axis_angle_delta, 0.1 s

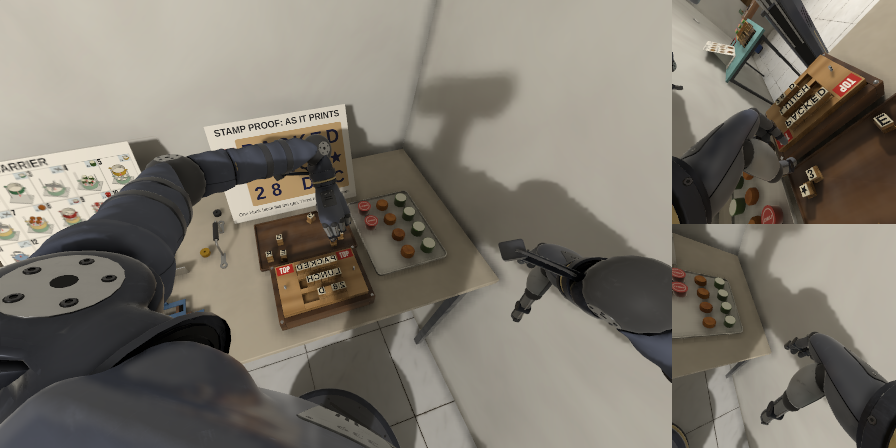R 458 -146 261, 0 0 -100, 100 0 0, 96, tips 15 -12 123, 21 106 124, 4 106 125, -13 107 122, -28 104 102. L 491 264 105, 8 -9 -99, 73 68 -1, 12, tips 15 -28 124, 15 -66 126, 6 -44 71, -10 -41 65, -22 -40 58. Base. Head 29 52. Camera 115 37 708, 53 30 -79, 49 -87 0

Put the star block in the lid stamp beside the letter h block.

right position: 0.0 0.0 0.0; rotation: 0.27 0.95 0.16 0.1
left position: 4.8 0.6 -1.7; rotation: -0.47 -0.69 -0.56 2.7; thumb: 0.0 0.0 0.0; index: 0.0 0.0 0.0; middle: 0.0 0.0 0.2; ring: 0.0 0.1 0.1; little: 0.1 0.0 0.1
base: 0.0 0.0 0.0
